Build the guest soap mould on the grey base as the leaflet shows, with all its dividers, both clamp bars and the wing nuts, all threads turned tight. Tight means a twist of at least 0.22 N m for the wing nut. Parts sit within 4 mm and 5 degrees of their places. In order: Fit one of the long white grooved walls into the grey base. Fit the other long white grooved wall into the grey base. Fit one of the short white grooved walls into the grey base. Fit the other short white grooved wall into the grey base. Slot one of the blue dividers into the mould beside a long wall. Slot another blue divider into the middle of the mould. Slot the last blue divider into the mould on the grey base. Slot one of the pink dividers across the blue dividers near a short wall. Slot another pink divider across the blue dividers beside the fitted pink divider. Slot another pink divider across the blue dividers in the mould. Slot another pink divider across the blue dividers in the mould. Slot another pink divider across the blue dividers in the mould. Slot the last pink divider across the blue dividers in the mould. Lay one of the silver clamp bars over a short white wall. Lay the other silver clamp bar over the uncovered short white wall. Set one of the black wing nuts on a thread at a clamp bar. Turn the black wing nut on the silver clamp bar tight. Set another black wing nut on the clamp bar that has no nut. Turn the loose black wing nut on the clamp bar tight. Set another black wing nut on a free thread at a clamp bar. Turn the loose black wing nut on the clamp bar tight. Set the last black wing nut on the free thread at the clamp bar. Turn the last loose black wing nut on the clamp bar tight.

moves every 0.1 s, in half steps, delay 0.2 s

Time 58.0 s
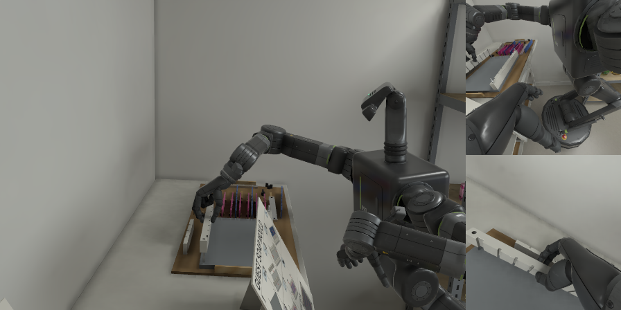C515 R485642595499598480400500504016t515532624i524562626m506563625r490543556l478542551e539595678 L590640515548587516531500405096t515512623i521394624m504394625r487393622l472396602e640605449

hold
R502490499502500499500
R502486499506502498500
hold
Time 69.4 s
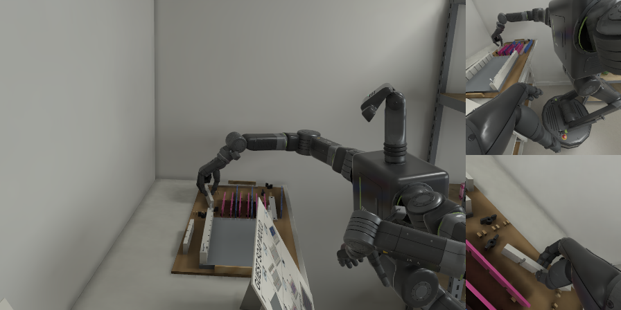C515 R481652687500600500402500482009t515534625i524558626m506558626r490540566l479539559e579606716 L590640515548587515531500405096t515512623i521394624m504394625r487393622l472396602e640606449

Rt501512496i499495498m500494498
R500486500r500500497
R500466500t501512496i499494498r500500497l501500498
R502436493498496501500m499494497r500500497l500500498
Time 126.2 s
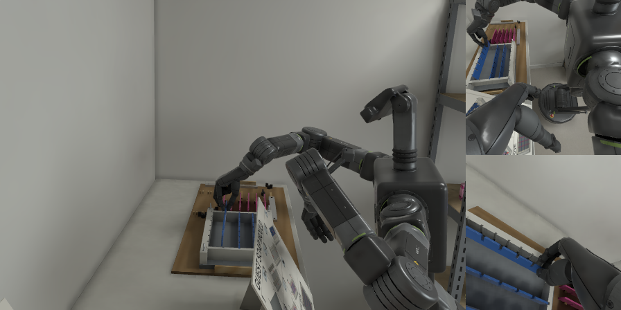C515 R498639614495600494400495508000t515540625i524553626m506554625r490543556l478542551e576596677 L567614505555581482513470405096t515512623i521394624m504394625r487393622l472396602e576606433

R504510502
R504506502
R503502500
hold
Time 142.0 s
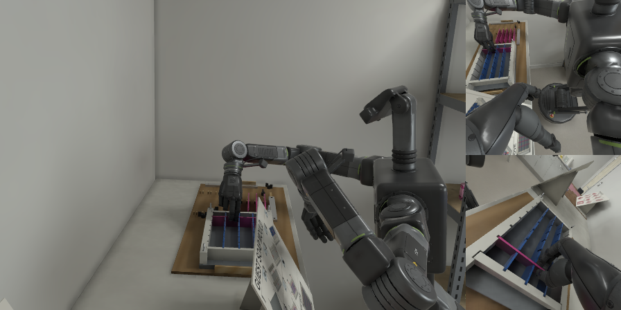C515 R505649618493600501501501400000t515537624i524553626m506553624r490543556l478542551e573611674 L567614505555581482513470405096t515512623i521394624m504394625r487393622l472396602e575607434

Rt500498500i500503500m500503500
Rt500497500i500503500m500503500
Rt500496500i500507500m500506501r500500503l501498502
R504496502t500498500r500499504l501497503
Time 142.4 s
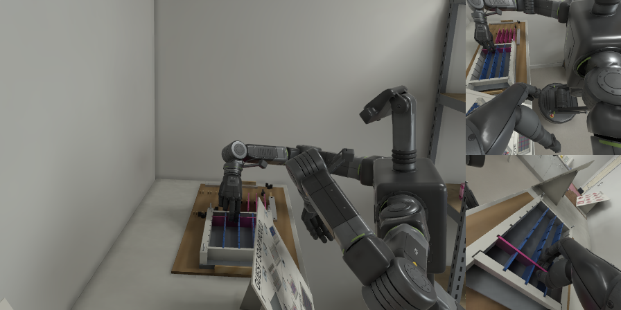C515 R505650618493600501501501400005t515535624i524555626m506555624r490543556l478542551e573611674 L567614505555581482513470405096t515512623i521394624m504394625r487393622l472396602e575607434

Rr500498507l500500504
R503482500t500501500i500500499l500500504
R501460502500504500500r500500504
R501448507500512500500i500499500r500500502
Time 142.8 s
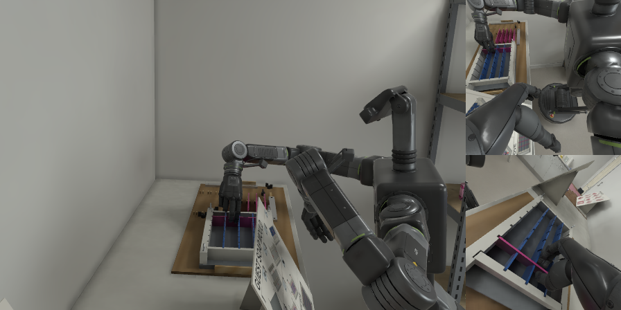C515 R505649618493600501501501400013t515533624i524561626m506560625r490540562l478540555e573611674 L567614505555581482513470405096t515512623i521394624m504394625r487393622l472396602e575607434

R502456519500526500500r500500502l500500502
R501470530500534500500
R501480538499540498500r500500502e531484531
R498486541499540498500l501500501
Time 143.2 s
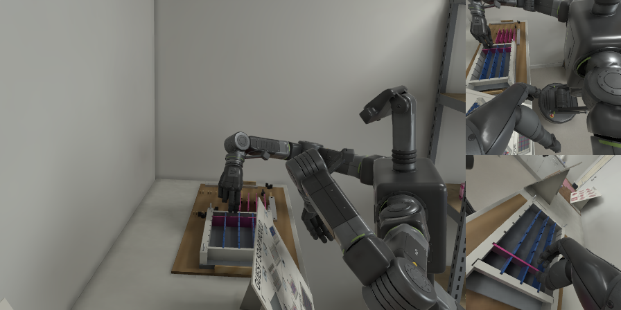C515 R505641620493600502489501401012t515533624i524560626m506561625r490541565l478540558e574608676 L567614505555581482513471405096t515512623i521394624m504394625r487393622l472396602e575607434

R498492541499540498500
R499494540499540498500
R500496541499540498500l500499501
R499496543500540500500
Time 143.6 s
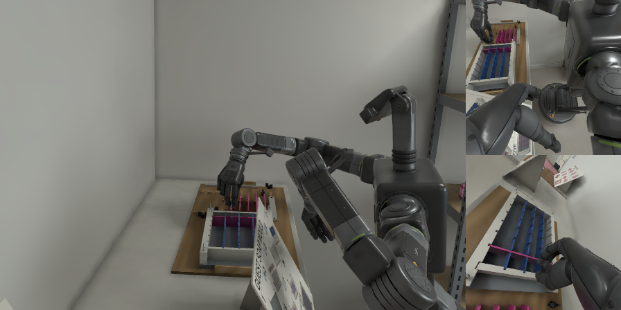C515 R504639628495600503463501407012t515533624i524560626m506561625r490541566l479540559e580605681 L567614506555581482513470405096t515512623i521394624m504394625r487393622l472396602e575607434

R499498543500540500500
R500496541499540498500
R500498541499540498500e529488520
R499498540497538500500e527484517
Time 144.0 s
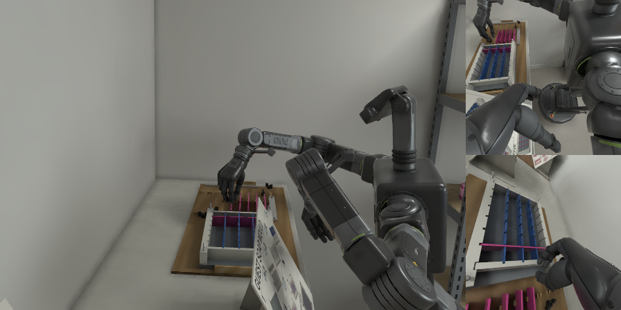C515 R504639636497600503439501421012t515533624i524560626m506561625r490541566l479539560e586605686 L567614506555581482513470405096t515512623i521394624m504394625r487393622l472396602e575607434

R498498541498538501500e526490515
R499498543500540500500
R499500543499540498500
R500500541499540498500
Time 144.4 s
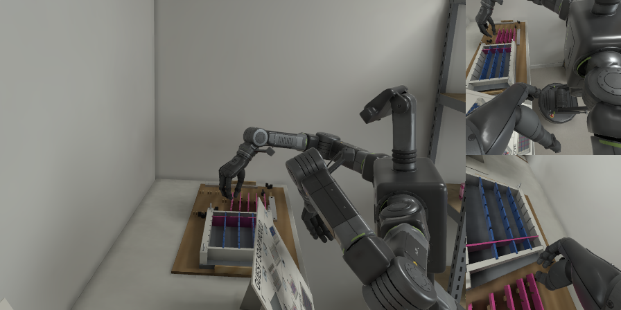C515 R504639644498600502420500440012t515533624i524560626m506561625r490541566l479539560e592603689 L567613506555581482513470405096t515512623i521394624m504394625r487393622l472396602e575607434

R499502540497538500500
R499502543498540501500
R498504541500540500500
R499506540500540500500
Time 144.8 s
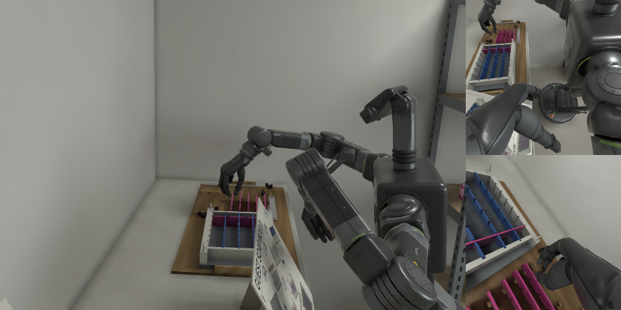C515 R503639652499600501407500463012t515533624i524560626m506561625r490541566l479539560e596602691 L567614506555581482513470405096t515512623i521394624m504394625r487393622l472396602e575607434

R499510537499540498500
R500518534497538500500e508494504
R500526526498534501500e508496504
R500522516500524500500e504500502
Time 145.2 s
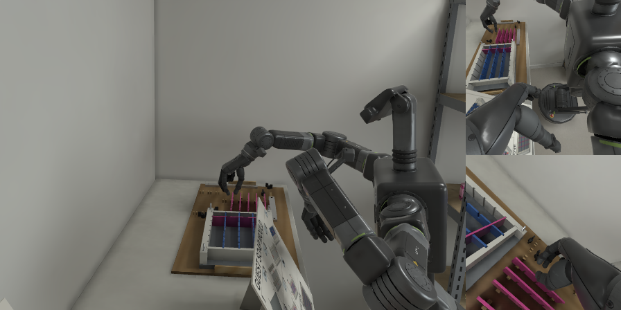C515 R503641659500600500400500490012t515533624i524560626m506561625r490541566l479539560e599602693 L567614506555581482513470405096t515512623i521394624m504394625r487393622l472396602e575607434

R502512506500512500500e501508502
Re500502500
hold
hold
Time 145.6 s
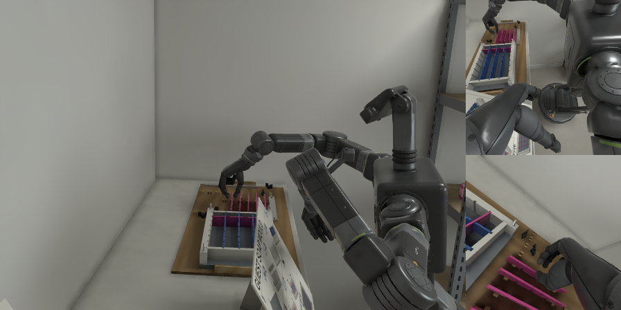C515 R503645662500600500400500504012t515533624i524560626m506561625r490541566l479539560e600602693 L567614506555581482513470405096t515512623i521394624m504394625r487393622l472396602e575607434

hold
hold
hold
R502498499
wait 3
R500510500
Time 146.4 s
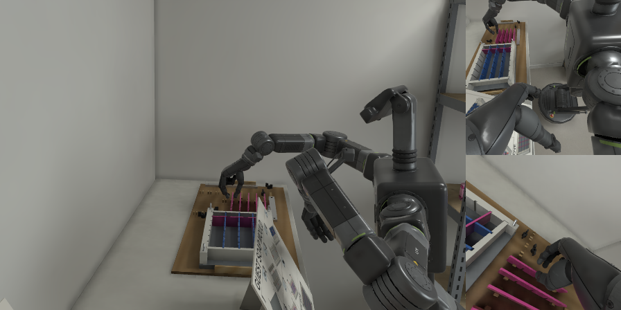C515 R503645662500600500400500504012t515533624i524560626m506561625r490541566l479539560e600602693 L567614506555581482513470405096t515512623i521394624m504394625r487393622l472396602e575606433

R501522502
R503530500
R503528500
R502520499
R501514502t500502500i500497500m500497500
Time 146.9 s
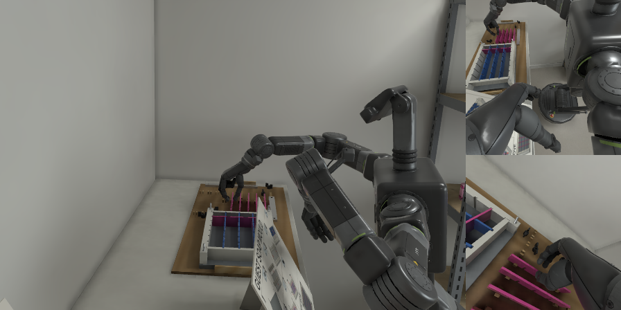C515 R503649662500600500400500504012t515533624i524560626m506561625r490541566l479539560e600603693 L567614506555581482513470405096t515512623i521394624m504394625r487393622l472396602e575606433

R503506500t500504500i500494500m500495500
R506504501t500504500m500495500
Rt500504500i500494500m500495500
Rt500504500i500495500m500495500
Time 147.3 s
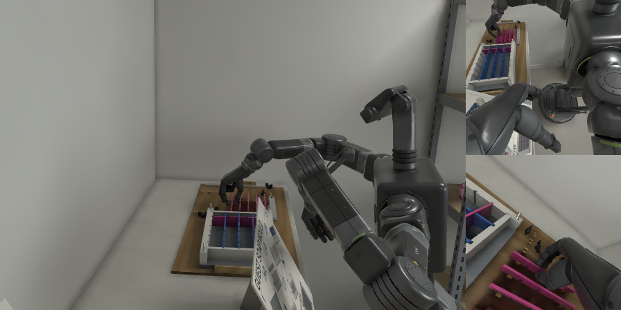C515 R503652662500600500400500504008t515535624i524558626m506558625r490541566l479539560e600605693 L567614506555581482513470405096t515512623i521394624m504394625r487393622l472396602e575606433

Rt500501499i500498499m500499499
Rt501506498i499497498m500499498r500500499l500501499
Rt501511496i499496497m499497497r500500497l501500497
Rt501512496i498494498m499496498l501500497
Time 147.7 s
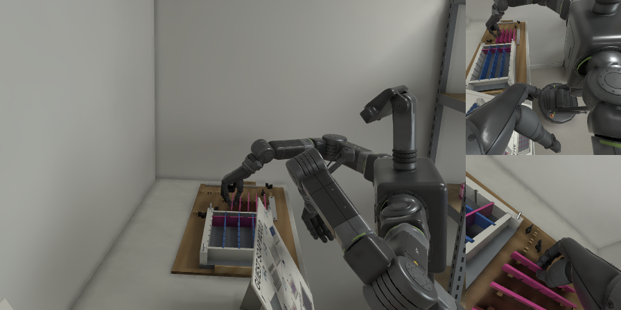C515 R504652662500600500400500504002t515537625i524553626m507554626r490541566l479539560e600605693 L567614506555581482513470405096t515512623i521394624m504394625r487393622l472396602e575606433

Rr500500497l501500497
R502486499r500500497l501500497
R502464499m500495498
R502440499500496500500r499500497l500500498
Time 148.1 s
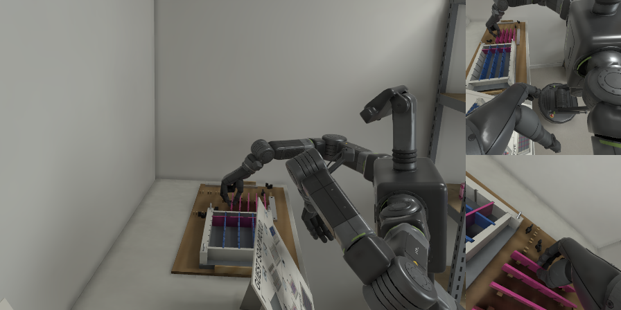C515 R504653662500600500400500504000t515539624i523554626m506554625r491540563l479539557e600605693 L567614506555581482513470405096t515512623i521394624m504394625r487393622l472396602e575606433

R502426499500488500500
R505428491500476500500i499494497r500500497l500501498
R508438478501466502500
R510454465501462502500
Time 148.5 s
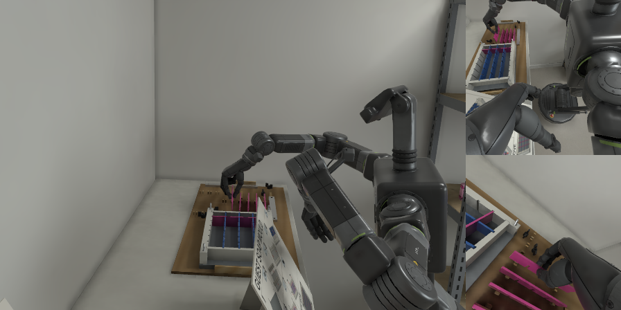C515 R504643662500600500400500501000t515539624i523553626m506554625r490540560l479539554e600602693 L567614506555581482513470405096t515512623i521394624m504394625r487393622l472396602e575606433

R511466457500460500500r500501498l500501499e495490497
R513474453498458501500e491490495
R515480449498458501500
R515482446498458501500r499501499l500501499
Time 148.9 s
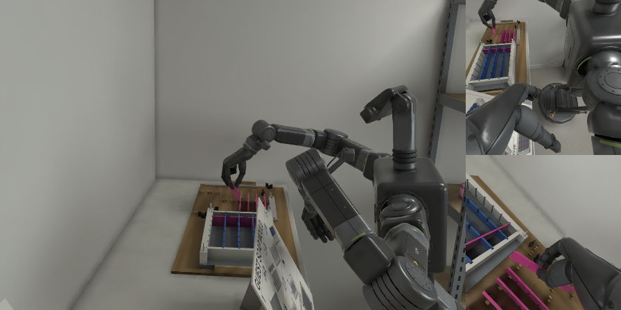C515 R505634656499600500403499477000t515539624i524553625m506554625r491540558l479540552e599600693 L567614506555581482513470405096t515512623i521394624m504394625r487393622l472396602e575607434

R517488445500460500500
R515490446498460501500
R515492446498460501500r500502499
R515494446498458501500
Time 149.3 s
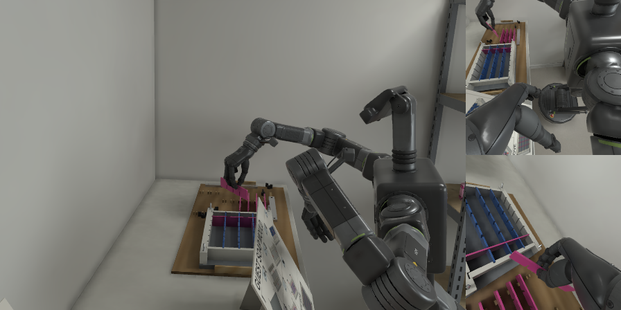C515 R508630644499600500415499447000t515539624i524553625m506554625r490542556l478542551e596599691 L567614506555581482513470405096t515512623i521394624m504394625r487393622l472396602e575607434

R515494446498458501500
R515496446498460501500
R515496446498460501500e472500482
R515500446500460500500
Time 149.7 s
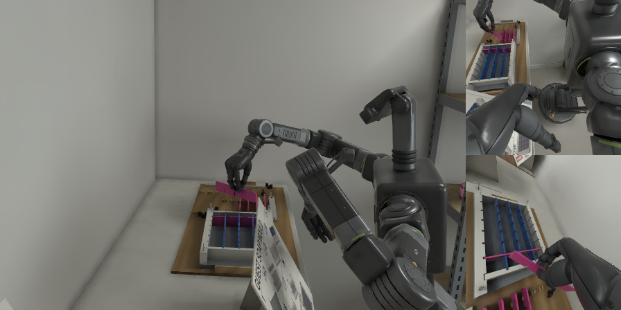C515 R510629634498600499431498428000t515539624i524553625m506554625r490543556l478542551e592601689 L567614506555581482513470405096t515512623i521394624m504394625r487393622l472396602e575607434

R515500446500460500500
R515504446499460498500
R515504446497458500500
R515508449497458500500
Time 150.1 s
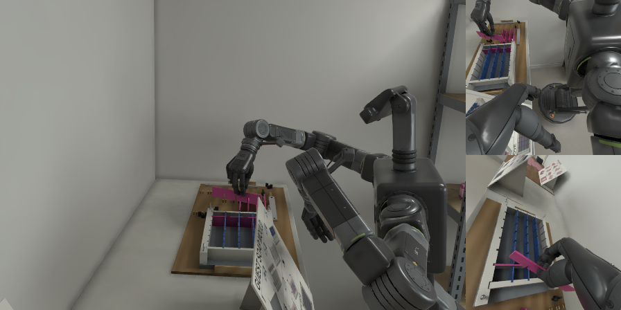C515 R512629623498600498453497412000t515539624i524553625m506554625r490543556l478542551e586601685 L567614506555581482513470405096t515512623i521394624m504394625r487393622l472396602e575607434

R514514452498460501500
R512524459498462501500
R510534468498464501500e475516476
R506532482498474501500
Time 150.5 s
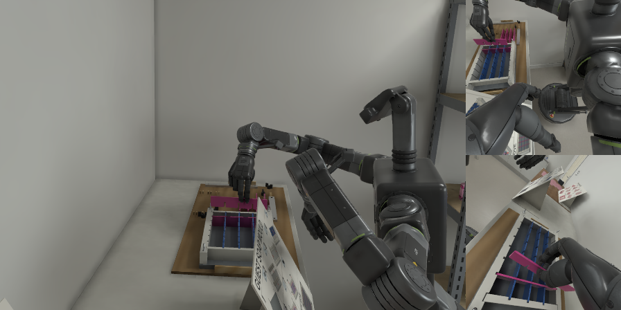C515 R514631613499600496480496402000t515539624i524553625m506554625r490543556l478542551e579604680 L567614505555581482513470405096t515512623i521394624m504394625r487393622l472396602e575607434

R505518493500486500500
hold
hold
hold
